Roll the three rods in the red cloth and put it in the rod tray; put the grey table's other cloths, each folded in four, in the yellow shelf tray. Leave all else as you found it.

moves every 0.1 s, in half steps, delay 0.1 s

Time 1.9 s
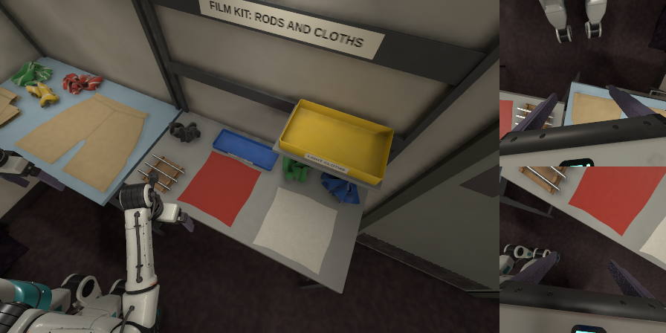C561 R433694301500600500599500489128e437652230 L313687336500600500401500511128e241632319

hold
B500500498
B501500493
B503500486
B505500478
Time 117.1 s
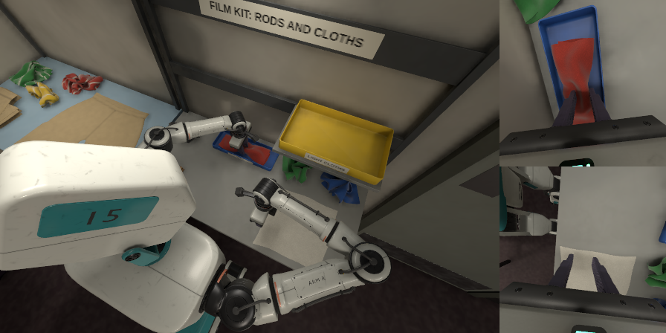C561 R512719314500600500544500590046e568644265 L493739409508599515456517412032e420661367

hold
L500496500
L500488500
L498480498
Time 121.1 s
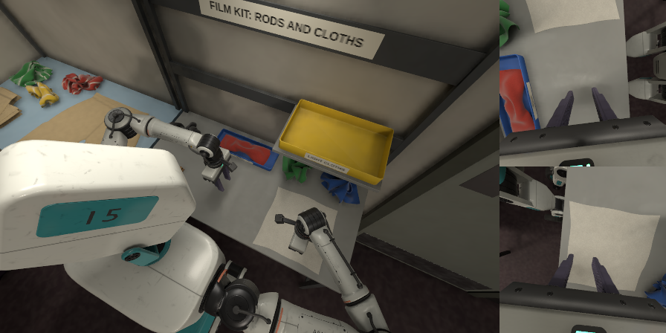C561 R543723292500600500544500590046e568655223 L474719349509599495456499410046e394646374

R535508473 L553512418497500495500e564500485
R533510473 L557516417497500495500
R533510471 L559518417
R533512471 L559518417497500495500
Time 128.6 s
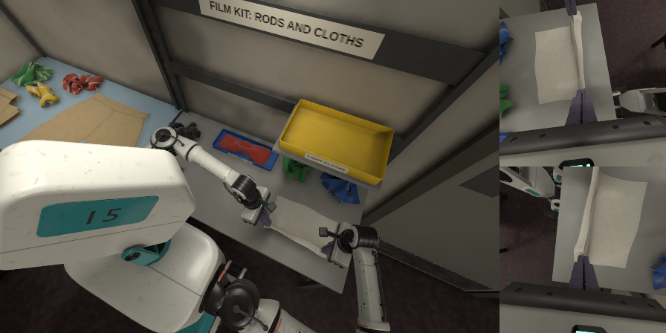C561 R570723285491599504544500590002e562658208 L518723311533593483455500410002e431654360

R522504538506502511500 L522504538497500495500
R522510536507500513500 L522510538497500495500
R522516536509500513500 L522516536499500494500
R522522536509500513500 L522522536499500496500
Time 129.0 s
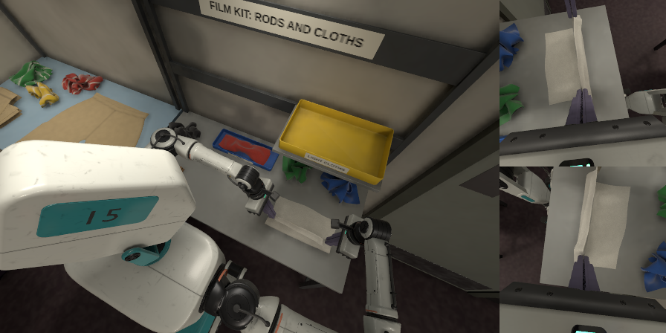C561 R574724294481598509544501590002e565657215 L523724319536591481455500411002e429657361

R521524535507500513500 L521524535499500496500
R521524533506500511500 L520526531497500496500
R518526529506500511500 L518526527497500495500
R515528526506500509500 L515528526
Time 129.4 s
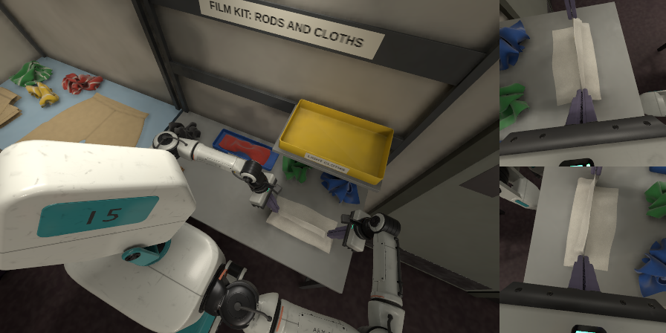C561 R579729301472595513544500590002e568656223 L527729327539590480455499411002e429662361

R515532524506502509500e508496531 L515530526499500496500e502512498
R515534522506502509500 L514534520499500496500e503522495
R514536520506500509500 L512538520499498496500
R509534515504500507500 L509534516
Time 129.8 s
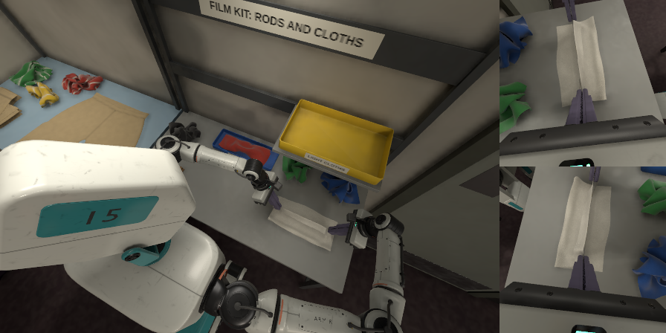C561 R582736306465592517544500590002e570656230 L530737331541589479455500411002e429666361

R505518507503500504500 L504516509500500498500
L500504502
hold
hold
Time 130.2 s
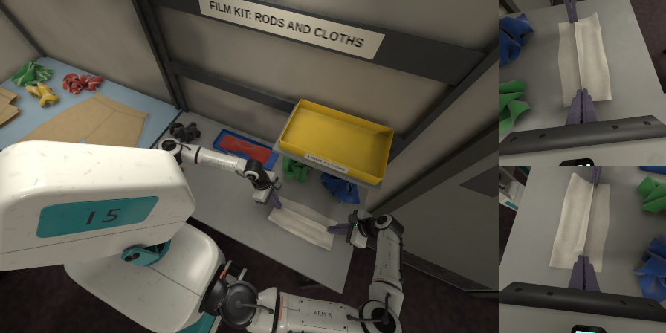C561 R583740307462591519544500590002e570658234 L531740333543588479455500411002e429670360

R500500502500500500510 L500502500500500502510
R500500502500500500508 L500502500500500502508
hold
L498504500500500500500
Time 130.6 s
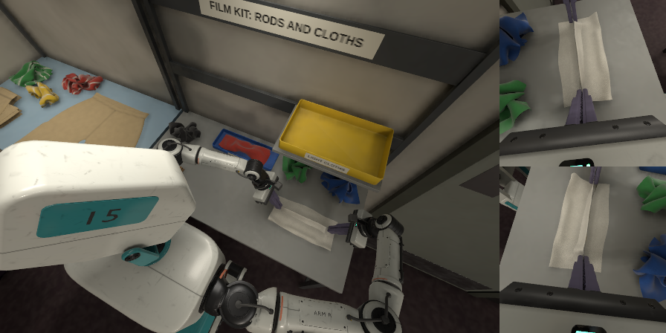C561 R583740308462591519544500590002e570658234 L532740333542588479455500411002e430670360

hold
hold
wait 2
R500500500500500502510 L500498502500500500510
R502500502 L503500504
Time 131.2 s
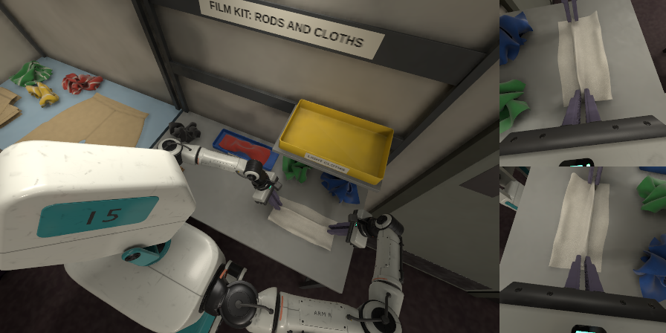C561 R583740308462591519544500590010e570658234 L531740333542588479455500411010e429670360

R504500507500500500500 L504502507502500500500
R507500513504500497500 L506504511504500499500
R510502518507502495500 L508502519507500496500
R513504524507502496500 L511502524509500496500
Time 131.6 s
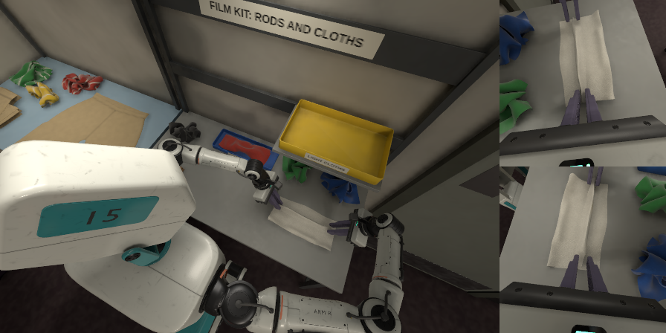C561 R584740309462590520544499590020e570658235 L532740335542588480455501411020e430670360

R514502530509500496500 L514502528509500496500
R517502533511500494500 L519502533511500496500
R517502533511500494500 L517500533513500493500
R514500530513500493500 L514498530513500493500
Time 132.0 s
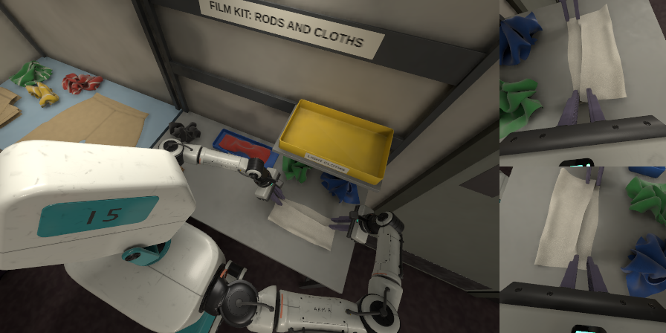C561 R587741315466590526545491589020e571658237 L535741341545588487455509411020e431669359

R511496522513500493500 L511496522511500494500
R506488509511500494500 L506488509511500494500
R500478500511500496500 L500478500511500494500
R497468496511502496500 L497470496511500496500
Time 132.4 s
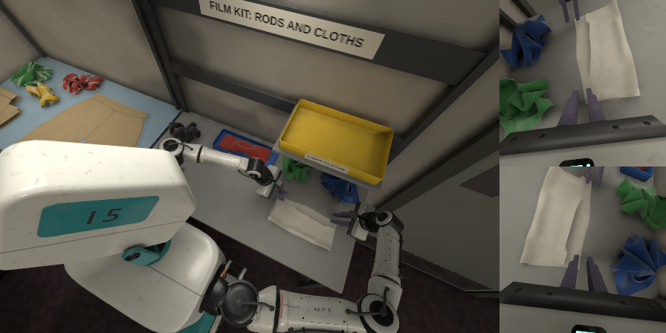C561 R589739320470589534544481588020e571659236 L538740346549587494456519412020e431668359

R497466495507504495507 L495468495508498498505
R494470491498510492500 L489470494499498504500
R485472487492518491515 L476472491494500509510
R478472480490520492500 L459472488492500512500
